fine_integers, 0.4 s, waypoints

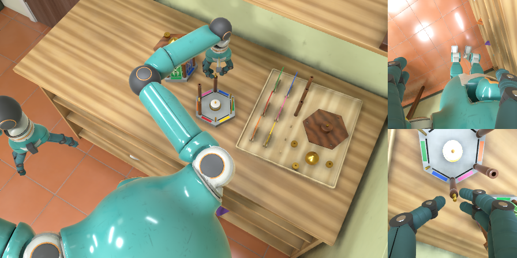R 453 -468 146, 2 2 -100, 44 90 3, 20, tips 0 -19 145, 12 18 147, -12 18 147. L 300 146 377, 0 0 -100, 0 -100 0, 126, tips 0 75 145, 12 -74 147, -12 -74 147. Base. Camera -225 -51 1257, 41 -19 -89, -47 -88 -3
45345,-46797,14637,7003,30489,386,2002,0,-1892,14539,1151,1797,14678,-1151,1843,14683,30008,14607,37693,-31405,-4,-36,12610,0,7515,14544,1151,-7409,14653,-1152,-7409,14653,0,0,0

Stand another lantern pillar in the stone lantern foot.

41420,-50454,17649,6711,30613,276,2052,0,-1903,14536,1151,1843,14673,-1151,1881,14681,29990,14607,37646,-31405,-3,-34,12610,0,7515,14544,1151,-7409,14653,-1152,-7409,14653,-7,-1,0
